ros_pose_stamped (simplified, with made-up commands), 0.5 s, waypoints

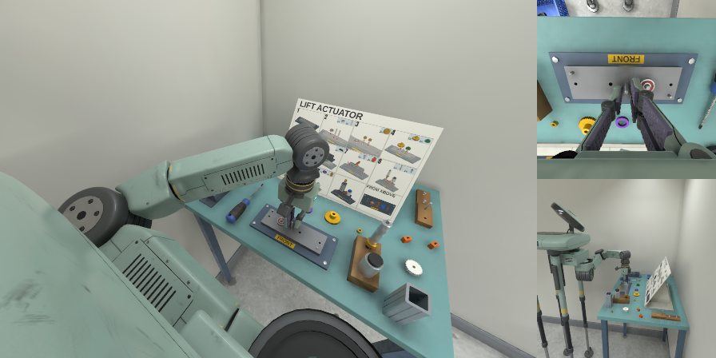R 511 143 54, 0 0 -100, -1 100 0, 13. Base. Camera 226 45 487, 62 40 -68, 54 -84 0
pose: {position: {x: 0.5110, y: 0.1433, z: 0.0535}, orientation: {x: 0.005, y: -1.000, z: -0.001, w: 0.000}}
gripper: {position: 0.0130}
base: {forward: 0.0000, left: 0.0000, turn_left: 0.000}

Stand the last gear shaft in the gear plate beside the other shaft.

pose: {position: {x: 0.5168, y: 0.1336, z: 0.1079}, orientation: {x: 0.001, y: -1.000, z: 0.000, w: 0.003}}
gripper: {position: 0.0195}
base: {forward: 0.0002, left: -0.0001, turn_left: 0.000}
